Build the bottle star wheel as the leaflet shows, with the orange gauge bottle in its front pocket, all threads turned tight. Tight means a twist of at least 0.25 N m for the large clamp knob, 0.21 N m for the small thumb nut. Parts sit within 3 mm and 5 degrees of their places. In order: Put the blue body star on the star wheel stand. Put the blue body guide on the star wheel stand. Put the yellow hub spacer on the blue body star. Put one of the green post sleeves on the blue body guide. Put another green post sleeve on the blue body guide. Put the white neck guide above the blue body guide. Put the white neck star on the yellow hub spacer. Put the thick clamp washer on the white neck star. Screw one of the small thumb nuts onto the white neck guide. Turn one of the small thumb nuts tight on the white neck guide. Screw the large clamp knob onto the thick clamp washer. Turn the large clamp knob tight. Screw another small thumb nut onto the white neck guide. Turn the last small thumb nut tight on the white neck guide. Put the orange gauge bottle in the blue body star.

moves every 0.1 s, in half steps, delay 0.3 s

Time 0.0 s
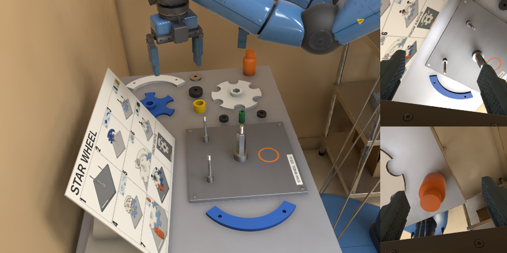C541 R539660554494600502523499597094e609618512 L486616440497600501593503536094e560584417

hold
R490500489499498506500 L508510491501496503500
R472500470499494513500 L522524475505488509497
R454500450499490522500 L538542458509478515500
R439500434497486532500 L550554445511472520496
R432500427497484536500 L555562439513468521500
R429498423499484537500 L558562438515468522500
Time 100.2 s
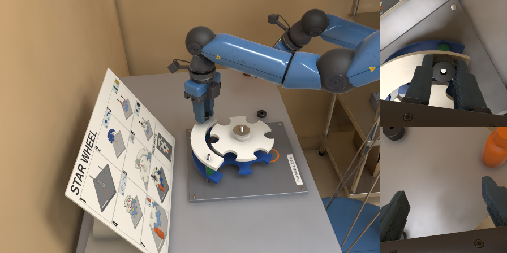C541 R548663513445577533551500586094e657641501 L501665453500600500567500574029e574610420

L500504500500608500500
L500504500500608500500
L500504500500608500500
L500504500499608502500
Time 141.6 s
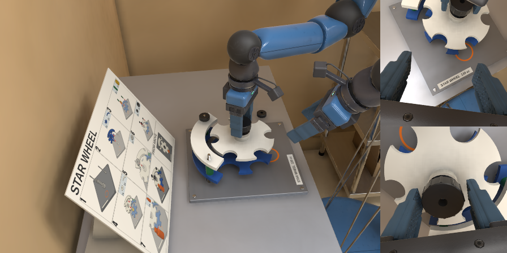C541 R525660434500600500474500404058e593607475 L553638408446577534555502584080e661617392

R500500500498390499500
R500498500500392500500
R500498500500392500500
R502500501500392500500
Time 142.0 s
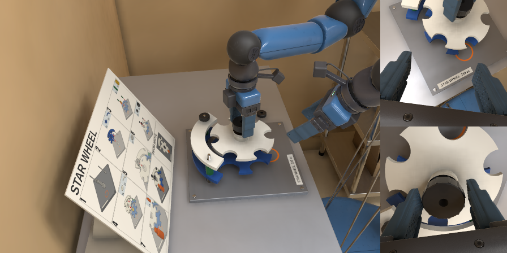C541 R525660434500600501545500411058e593607475 L553638408446577534555502584080e661617392

R500500500500392500500
R500500500500392500500
R500498500500392500500
R500498500500392500500
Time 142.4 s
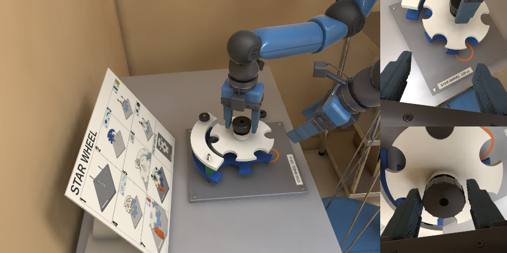C541 R525660434500600500599500484058e593607475 L553638408446577534555502584080e661617392

R500500500500390500500
R500500500500390500500
R502500501500392500500
R502498501500392500460
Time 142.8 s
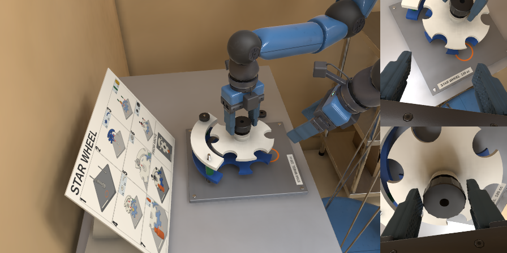C541 R524659434500600500584500554058e593607475 L553638408446577534555502584080e661617392

R500498500500392500460
R500500500500400500460
R500500500500438500460
R500500500501478498490
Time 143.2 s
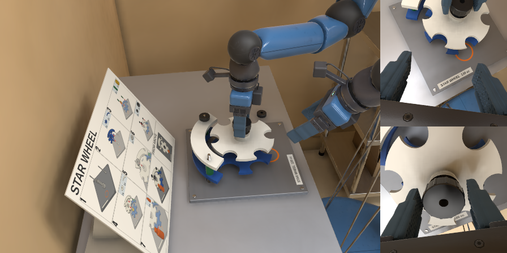C541 R525659434500600500516500599058e593607475 L553638408446577534555502584080e661617392

R500500500501496498490
R500500500500502500490
hold
R500500500500500500500
